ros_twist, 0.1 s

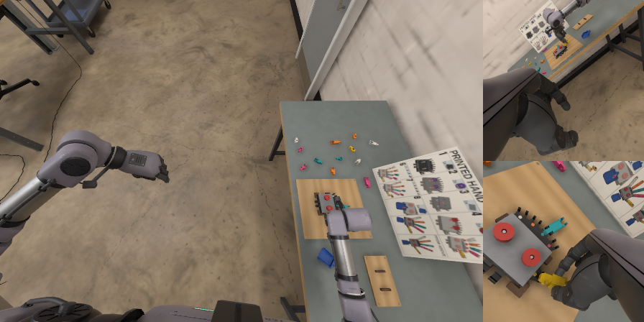R 303 -416 48, -15 27 -95, 24 -92 -30, 5, tips 15 32 124, 21 58 125, 5 45 63, -12 43 56, -28 41 50. L 351 310 299, 0 0 -100, -8 100 0, 19, tips 15 -23 124, 23 -70 125, 5 -43 74, -11 -40 66, -27 -38 59. Base. Camera 218 6 843, 39 4 -92, 11 -99 0

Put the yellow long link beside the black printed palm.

right_twist: {linear: {x: 0.009, y: 0.001, z: -0.009}, angular: {x: 0.00, y: 0.00, z: 0.00}}
right_gripper: {position: 0.000}
right_thumb: {thumb_x: 0.000, thumb_y: 0.000, thumb_z: 0.000}
right_index: {index_x: 0.000, index_y: 0.000, index_z: 0.000}
right_middle: {middle_x: 0.000, middle_y: 0.000, middle_z: 0.000}
right_ring: {ring_x: 0.000, ring_y: 0.000, ring_z: 0.000}
right_little: {little_x: 0.000, little_y: 0.000, little_z: 0.000}
left_twist: {linear: {x: 0.000, y: 0.000, z: 0.000}, angular: {x: 0.00, y: 0.00, z: 0.00}}
left_gripper: {position: 0.019}
left_thumb: {thumb_x: 0.000, thumb_y: 0.000, thumb_z: 0.000}
left_index: {index_x: 0.000, index_y: 0.000, index_z: 0.000}
left_middle: {middle_x: 0.000, middle_y: 0.000, middle_z: 0.000}
left_ring: {ring_x: 0.000, ring_y: 0.000, ring_z: 0.000}
left_little: {little_x: 0.000, little_y: 0.000, little_z: 0.000}
cmd_vel: {linear: {x: 0.000, y: 0.000}, angular: {z: 0.00}}
